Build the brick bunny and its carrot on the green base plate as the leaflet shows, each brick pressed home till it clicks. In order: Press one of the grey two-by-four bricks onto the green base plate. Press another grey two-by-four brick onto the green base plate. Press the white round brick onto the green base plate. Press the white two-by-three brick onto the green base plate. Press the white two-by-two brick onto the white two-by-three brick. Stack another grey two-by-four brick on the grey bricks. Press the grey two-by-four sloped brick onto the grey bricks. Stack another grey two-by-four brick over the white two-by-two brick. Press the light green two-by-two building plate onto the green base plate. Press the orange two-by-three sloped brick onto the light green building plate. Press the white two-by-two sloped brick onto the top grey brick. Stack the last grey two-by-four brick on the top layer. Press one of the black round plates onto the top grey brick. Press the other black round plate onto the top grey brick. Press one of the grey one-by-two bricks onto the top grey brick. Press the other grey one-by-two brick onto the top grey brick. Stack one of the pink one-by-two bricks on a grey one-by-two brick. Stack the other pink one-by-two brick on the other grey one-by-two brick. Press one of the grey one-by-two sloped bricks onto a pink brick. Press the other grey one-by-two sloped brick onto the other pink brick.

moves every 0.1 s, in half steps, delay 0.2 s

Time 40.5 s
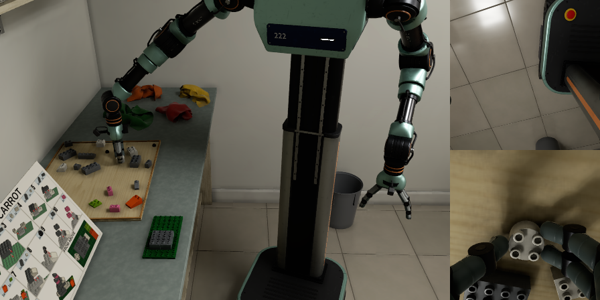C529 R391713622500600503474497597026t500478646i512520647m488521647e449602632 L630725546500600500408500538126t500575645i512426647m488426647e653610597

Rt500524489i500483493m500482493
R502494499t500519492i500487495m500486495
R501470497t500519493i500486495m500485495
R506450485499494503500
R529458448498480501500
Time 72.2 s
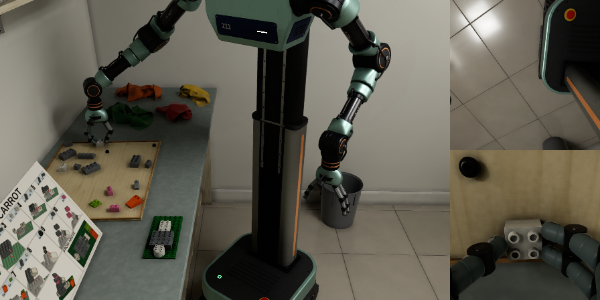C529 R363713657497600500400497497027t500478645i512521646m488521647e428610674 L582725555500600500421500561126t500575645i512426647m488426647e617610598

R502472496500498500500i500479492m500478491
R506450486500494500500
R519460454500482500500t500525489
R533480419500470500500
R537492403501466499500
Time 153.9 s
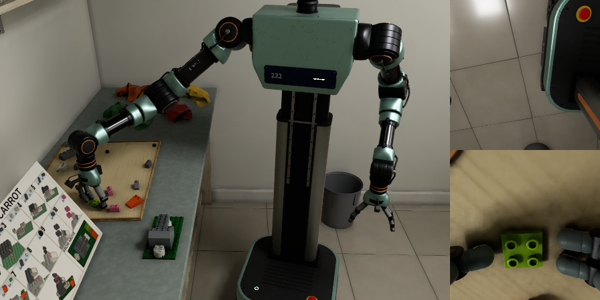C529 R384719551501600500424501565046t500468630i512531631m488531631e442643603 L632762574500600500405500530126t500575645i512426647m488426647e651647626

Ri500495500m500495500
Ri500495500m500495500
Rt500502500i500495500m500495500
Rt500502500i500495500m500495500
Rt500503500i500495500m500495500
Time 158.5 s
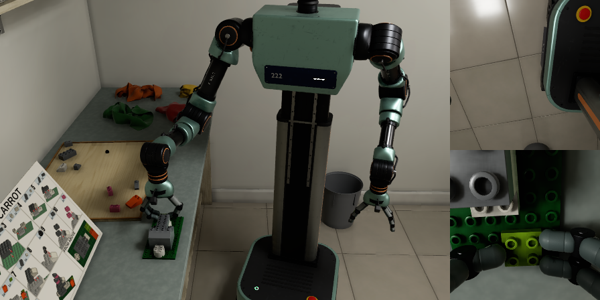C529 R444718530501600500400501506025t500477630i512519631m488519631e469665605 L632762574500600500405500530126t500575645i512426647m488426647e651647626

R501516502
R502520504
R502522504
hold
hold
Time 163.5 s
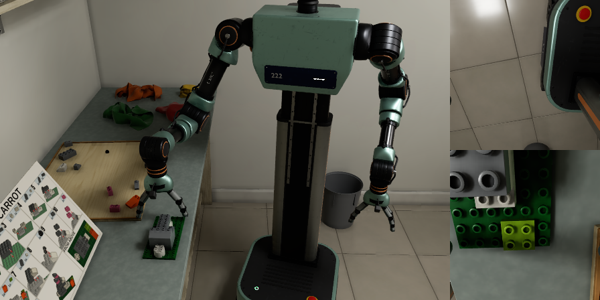C529 R444713530501600500400501506126t500426646i512574647m488574646e468665605 L632762574500600500405500530126t500575645i512426647m488426647e651647626

R480492524505450496500t500510500i500489500m500489500
R476490530504438494500t500507500i500489500m500489500
R474488535503432492500i500489500m500488500
R472488536504428489500t500505500i500489500m500489500
R474490535504430489500t500506500i500489500m500489500
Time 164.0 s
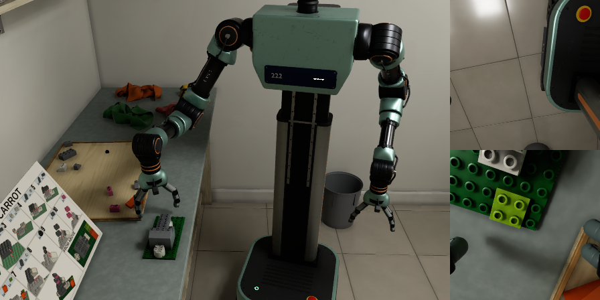C529 R439711537505600504410506458095t500442646i512554647m488554647e460661609 L632762574500600500405500530126t500575645i512426647m488426647e651647626

R474490535501428488500t500507500i500489500m500488500
R474490535501430487500t500508500i500489500m500488500
R471488534501430487500t500509500i500488500m500488500
R471488534499430487500t500509500i500490500m500495500
R474490535498430486500t500509500i500495500m500495500
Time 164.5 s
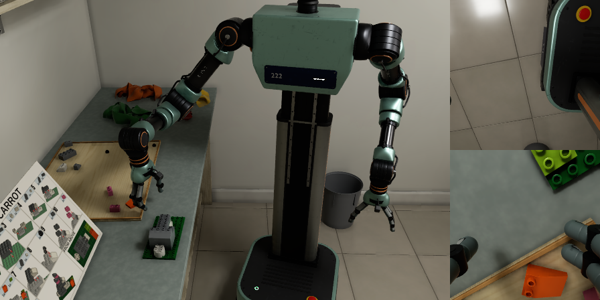C529 R431708547511599511457515411068t500452646i512538647m488537647e452654615 L632762574500600500405500530126t500575645i512426647m488426647e651647626

R474490535499430483500t500508500i500496500
R473488534499430483500t500500499i500498500m500499500
R473488534496430482500t500506499i500493499m500493499
R474490535496430480500t500504500i500499500m500499500
R475490533494434481500t500505500
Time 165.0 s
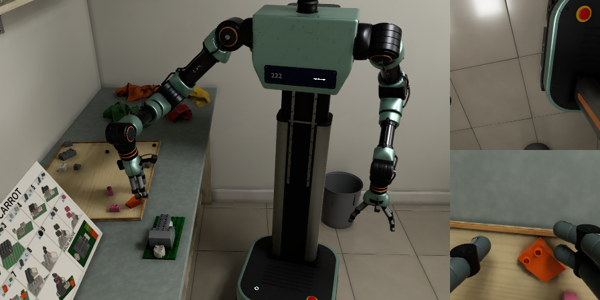C529 R425706556516597518518515403055t500460646i512532647m488533647e446649618 L632762574500600500405500530126t500575645i512426647m488426647e651647626

R477490532495438483500i500501500m500499500
R484492522496454486500t500503500i500501500m500501500
R489492516498468490500i500501500
R494494507498484496500
R499498503
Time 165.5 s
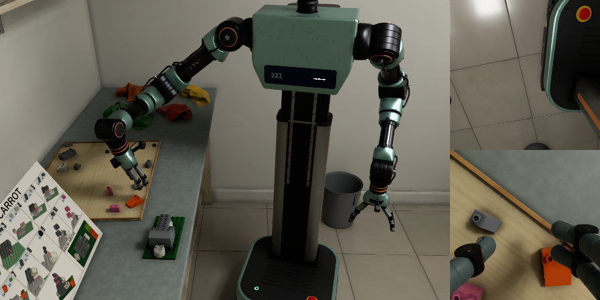C529 R419704564520595523569503427047t500467646i512531647m488531647e441643622 L632762574500600500405500530126t500575645i512426647m488426647e651647626

R503498501500500500500
hold
B501500500
B510502499
B523506499
B534508498
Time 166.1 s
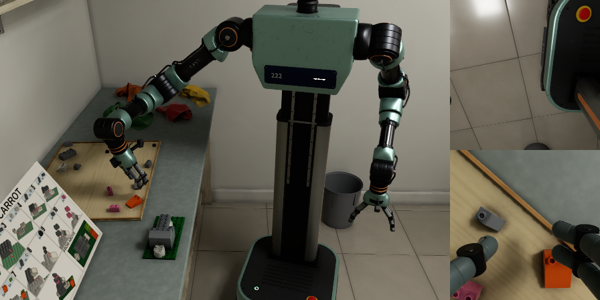C529 R418704564520595523570502429047t500467646i512531647m488531647e441643620 L632762573500600500405500530126t500575645i512426647m488426647e650647625

R501502487 B533508498
B522505499
hold
hold
hold
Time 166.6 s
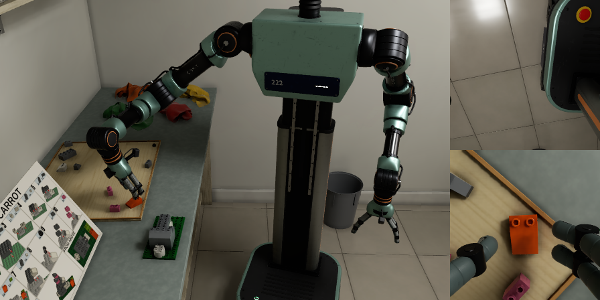C529 R417704547521595524570503428047t500467646i512531647m488531647e440642607 L631763556500600501405500531126t500575645i512426647m488426647e650647610

hold
hold
hold
hold
hold
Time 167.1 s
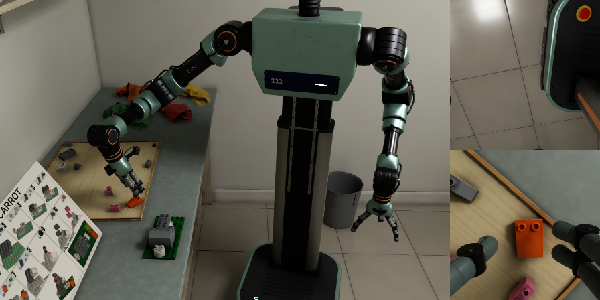C529 R417704551521595523570503428047t500467646i512531647m488531647e440643608 L631762559500600500405500531126t500575645i512426647m488426647e650647611

hold
hold
R503520501
R503542503
R503546503
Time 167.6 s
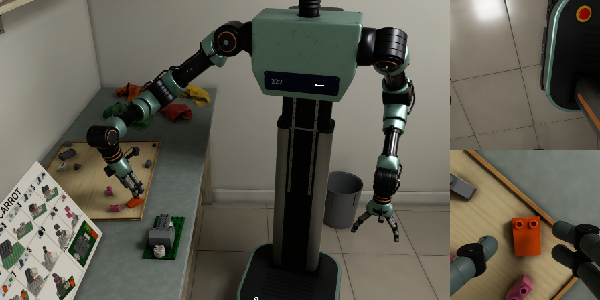C529 R417704551520595523570503428047t500467646i512531647m488531647e441644608 L631762559500600500405500531126t500575645i512426647m488426647e650647611

R503540501
R502522499
hold
R501498502
hold
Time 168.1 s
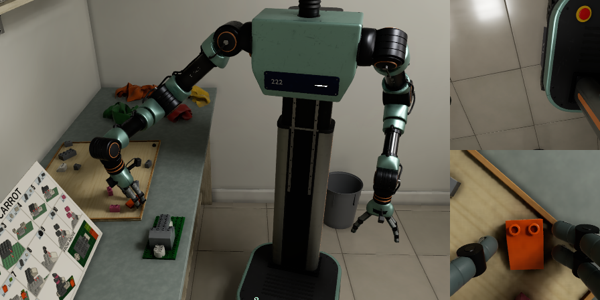C529 R417714551521595523570502428047t500467646i512531647m488531647e444648606 L631762559500600500405500531126t500575645i512426647m488426647e650647611

hold
hold
Rt500505500i500495500m500495500
hold
Rt500505500i500495500m500495500
Rt500506500i500495500m500495500
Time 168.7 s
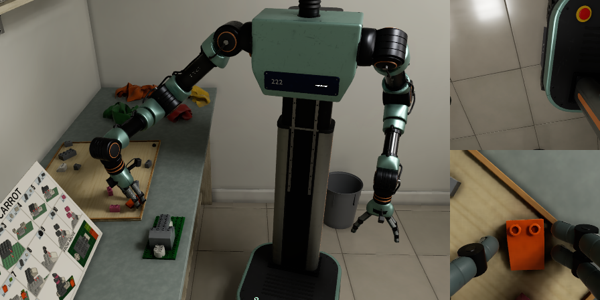C529 R417714551521595523570503428040t500471646i512528647m488528647e444648606 L631762559500600500405500531126t500575645i512426647m488426647e650647611

Rt500505500i500495500m500495500
Rt500505500i500495500m500495500
Rt500505500i500495500m500495500
Rt500501500i500499500m500499500
Rt500510497i500493498m500493498
Rt500518492i500486495m500487495
Rt500524489i500481493m500482493
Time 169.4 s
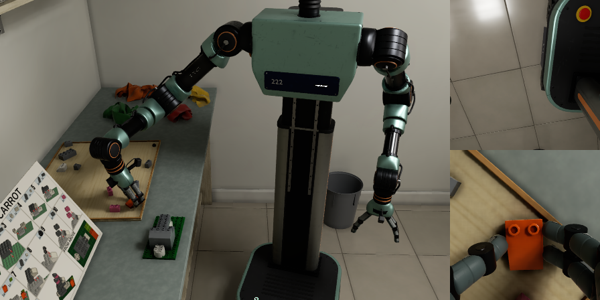C529 R417714551520595523570503428029t500476646i512523647m488523647e444648606 L631762559500600500405500531126t500575645i512426647m488426647e650647611

hold
R502484499501502502500i500481493m500481493
R504458498502506504500
R509452496502524510500
R518474492505550517500
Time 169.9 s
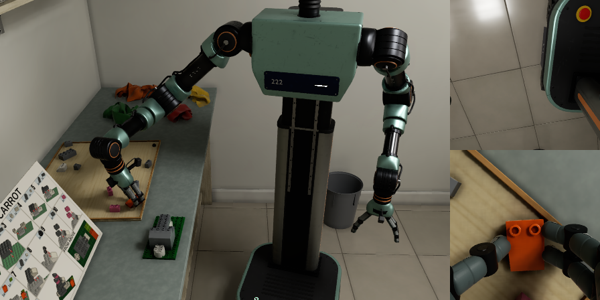C529 R417712551520595523569504427026t500479645i512522647m488522646e443646607 L631762559500600500405500531126t500575645i512426647m488426647e650647611

R526490489508566523500
R529498487507572525500
R529500487505574526500
R527500488504574524500
R527498486502572523500
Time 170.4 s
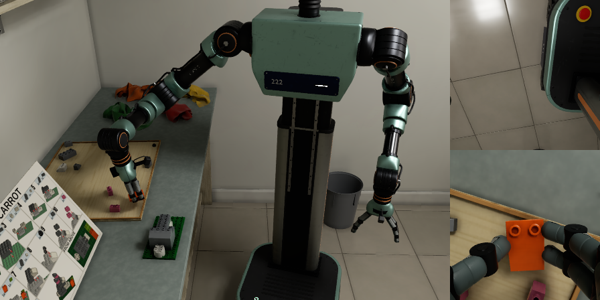C529 R423707548513597520520517404026t500479645i512522647m488522646e443646611 L631762559500600500405500531126t500575645i512426647m488426647e650647611

R527498486500574524500
R527500488499576522500
R529500487498576521500
R527500486496574521500
R527500486494576520500
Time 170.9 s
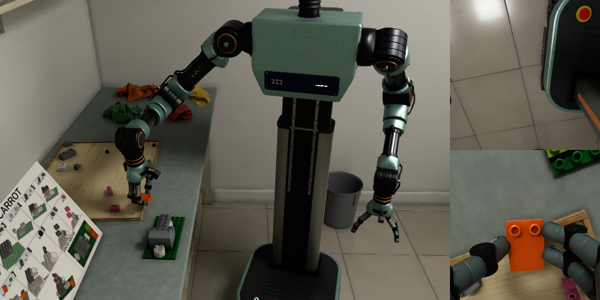C529 R430707544503599515449515416026t500479645i512522647m488522646e448650612 L631762559500600500405500531126t500575645i512426647m488426647e650647611

R527498488494576520500
R527498488493574518500
R527500486490574517500
R527500486488576518500
R527500488488574516500
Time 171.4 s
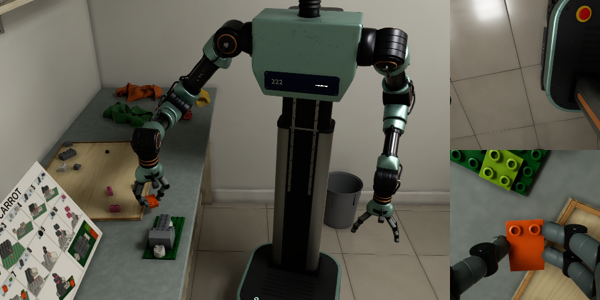C529 R436707540495599511407499464026t500479645i512522647m488522646e453655611 L631762559500600500405500531126t500575645i512426647m488426647e650647611

R527500488488574516500
R527500488485576515500
R528500485483576516500
R527500486482576514500
R527500486480576513500
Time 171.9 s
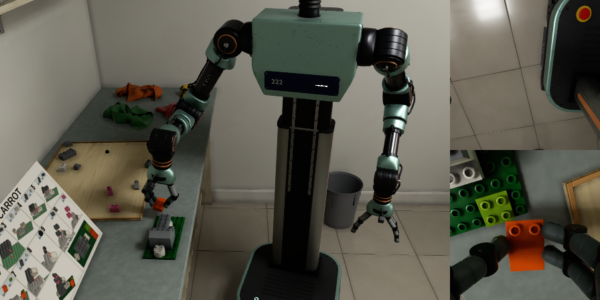C529 R443708536484599506411483542026t500479645i512522647m488522646e467664609 L631762559500600500405500531126t500575645i512426647m488426647e650647611

R527500488480572513500
R527500488479572512500
R527500488476572511500
R525500487474572511500
R521500488478560510500
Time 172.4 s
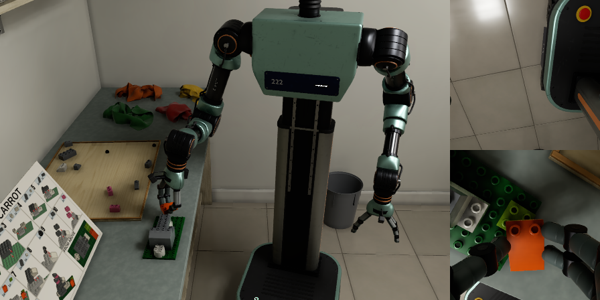C529 R450708532476597502456487589026t500479645i512522647m488522646e480670606 L631762559500600500405500531126t500575645i512426647m488426647e650647611

R516500493484544507500
R509500496490526502500
hold
hold
hold
